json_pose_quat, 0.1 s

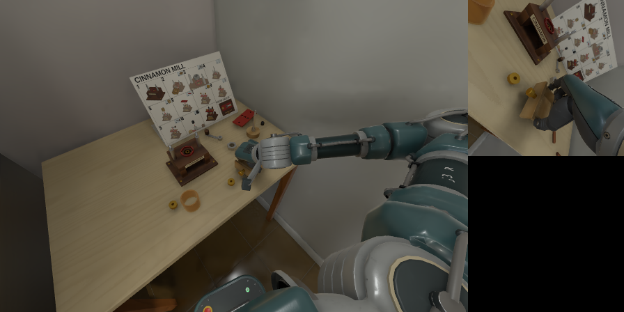R 446 -235 54, 14 -31 -94, 90 43 -1, 48, tips 15 7 125, 15 96 127, 6 44 65, -10 41 58, -21 40 52. Base. Camera 123 -35 556, 59 -25 -77, -40 -92 0
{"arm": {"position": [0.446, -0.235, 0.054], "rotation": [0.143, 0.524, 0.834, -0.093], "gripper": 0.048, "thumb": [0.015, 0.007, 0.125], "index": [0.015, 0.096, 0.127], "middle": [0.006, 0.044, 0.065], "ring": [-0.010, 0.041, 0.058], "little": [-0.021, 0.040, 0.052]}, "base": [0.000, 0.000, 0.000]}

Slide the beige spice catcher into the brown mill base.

{"arm": {"position": [0.448, -0.195, 0.085], "rotation": [0.141, 0.413, 0.897, -0.068], "gripper": 0.033, "thumb": [0.016, 0.024, 0.124], "index": [0.015, 0.082, 0.128], "middle": [0.006, 0.044, 0.063], "ring": [-0.010, 0.041, 0.057], "little": [-0.021, 0.041, 0.052]}}
